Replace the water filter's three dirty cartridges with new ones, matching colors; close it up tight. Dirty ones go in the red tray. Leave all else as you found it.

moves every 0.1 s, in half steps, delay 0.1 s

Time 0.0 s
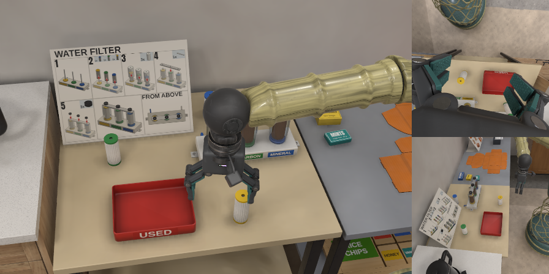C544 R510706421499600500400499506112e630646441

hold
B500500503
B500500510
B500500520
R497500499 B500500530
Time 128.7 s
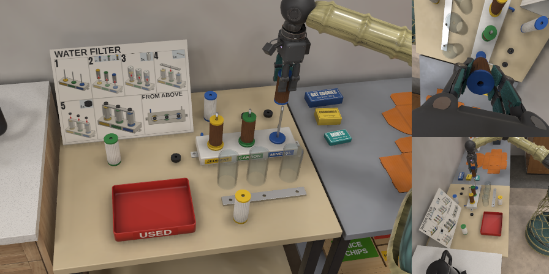C544 R558714532499600500484500599039e667679481

R424510435e461476510
R425526432
R426528434
R427530436
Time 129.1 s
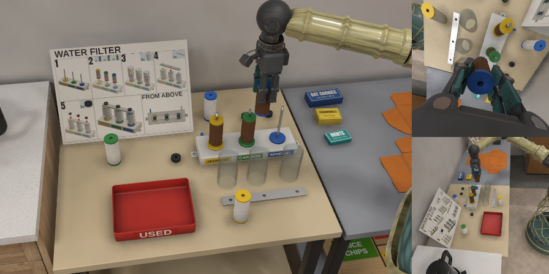C544 R542716518500600500484500599039e658673484

R424530435
R423528433
R423530433
R424530435
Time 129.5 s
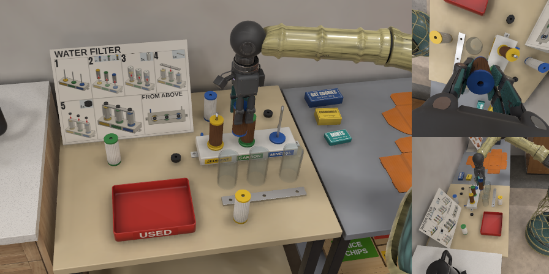C544 R525723504500600500484500599039e647666486

R424530435e431482508
R424528435e429484507
R426530434e424482505
R423530433e423482503
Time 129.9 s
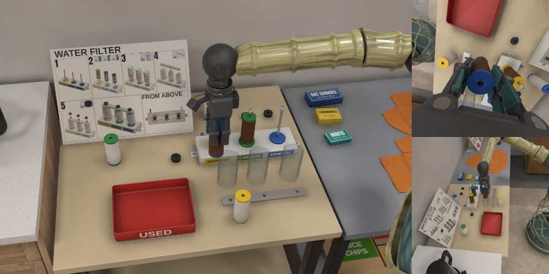C544 R509729490500600500484500599039e631662488

R423530433e418484501
R424530435e414488498
R427534438501502502500e418492496
R438548446
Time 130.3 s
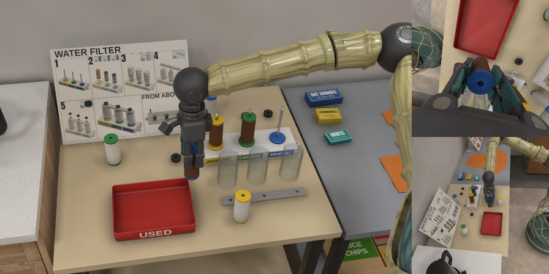C544 R490738474500600500484500599039e608657487

R452560460
R473558477
R490544491
R497522499
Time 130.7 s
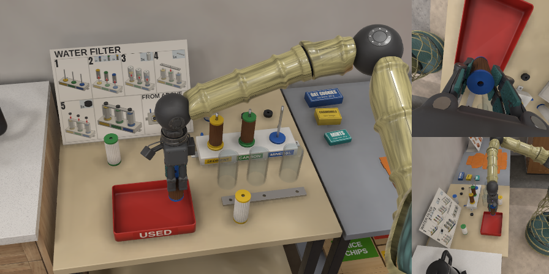C544 R483749468500600500484500599039e599659487

R500506500
hold
hold
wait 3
R499522498
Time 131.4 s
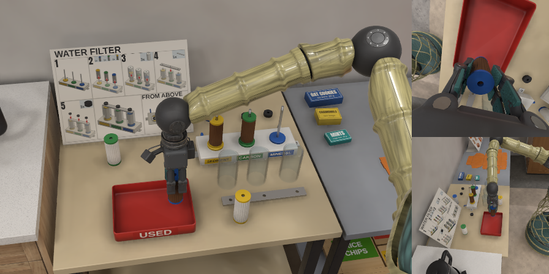C544 R483750468500600500484500599039e598660488

R501544497
R502554499
R500548500
R499536498
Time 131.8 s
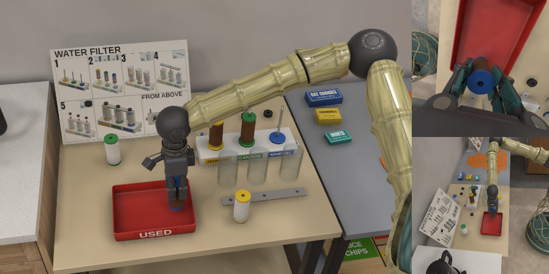C544 R483758468500600500484500599039e597663489

R499522498
R500510500
hold
hold
